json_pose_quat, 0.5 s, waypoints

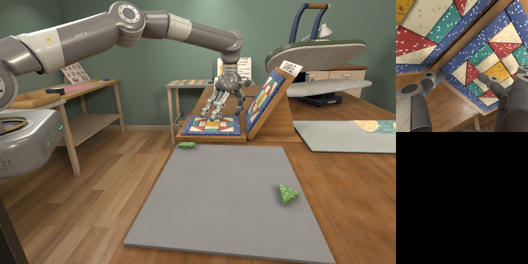R 764 257 55, -1 0 -100, -94 -33 1, 72, tips 0 -48 172, 30 122 159, 0 47 176, -30 122 159. Base. Camera 365 -609 340, 26 89 -36, 95 -30 -4
{"arm": {"position": [0.764, 0.257, 0.055], "rotation": [0.002, 0.816, -0.578, -0.003], "gripper": 0.072, "thumb": [0.000, -0.048, 0.172], "index": [0.030, 0.122, 0.159], "middle": [0.000, 0.047, 0.176], "ring": [-0.030, 0.122, 0.159]}, "base": [0.000, 0.000, 0.000]}

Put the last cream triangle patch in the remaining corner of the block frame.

{"arm": {"position": [0.701, 0.200, 0.086], "rotation": [0.003, 0.816, -0.577, -0.003], "gripper": 0.088, "thumb": [0.000, -0.057, 0.176], "index": [0.030, 0.125, 0.156], "middle": [0.000, 0.054, 0.178], "ring": [-0.030, 0.125, 0.157]}}
